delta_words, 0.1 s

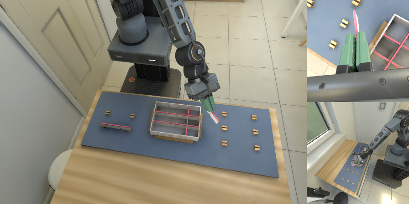R 138 563 326, 34 73 -60, -89 3 -46, 2. Base. Camera 684, -8 84 53, 100 9 0

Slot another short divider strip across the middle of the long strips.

R left 40 down 3 near 2 tipnear 2 cw 16 close 2 B500500500
